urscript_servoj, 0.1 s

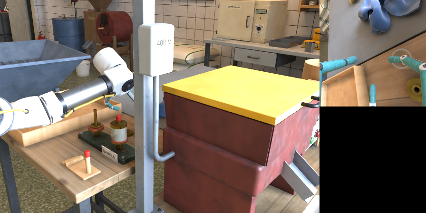R joints 28 28 -2 73 -124 67 -45, 730 -262 943, 59 40 -70, -58 -40 -71, 78, tips 0 -46 200, 39 23 200, -39 22 199. Torso joints 477. Base. Camera 27 -1099 1348, 68 64 -36, 69 -72 1
servoj([0.4824, 0.4821, -0.0338, 1.2691, -2.1629, 1.1667, -0.7772])
rq_move(141)
set_thumb([0.000, -0.046, 0.200])
set_index([0.039, 0.023, 0.200])
set_middle([-0.039, 0.022, 0.199])
set_torso([0.477])
set_base([0.000, 0.000, 0.0000])

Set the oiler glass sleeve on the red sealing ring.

servoj([0.4858, 0.4864, -0.0313, 1.2540, -2.1583, 1.1606, -0.7879])
rq_move(142)
set_index([0.039, 0.022, 0.199])
set_base([0.000, 0.000, 0.0001])
